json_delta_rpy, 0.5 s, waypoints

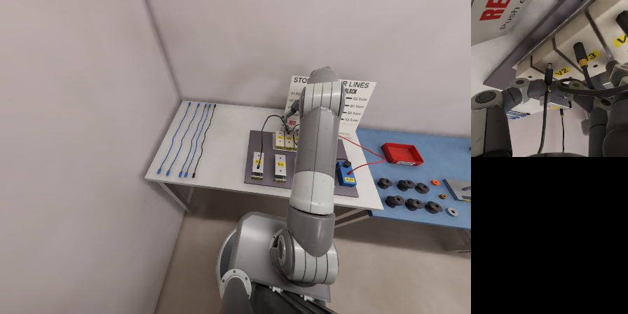R 644 16 901, -42 26 -87, -65 -76 8, 4, tips 0 -17 159, 30 94 176, 0 11 161, -30 94 177. Base. Head 13 57. Camera 8 172 1547, 53 12 -84, 22 -98 0

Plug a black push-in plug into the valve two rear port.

{"arm": {"position": {"x": 5.8, "y": -9.6, "z": 0.4}, "rotation": {"roll": -5.8, "pitch": -10.5, "yaw": 1.3}, "grip": 0.00, "thumb": {"thumb_x": 0.0, "thumb_y": 21.0, "thumb_z": -14.0}, "index": {"index_x": 0.0, "index_y": 0.0, "index_z": -0.1}, "middle": {"middle_x": 0.0, "middle_y": -30.0, "middle_z": -22.0}, "ring": {"ring_x": 0.0, "ring_y": 0.3, "ring_z": -0.2}}}
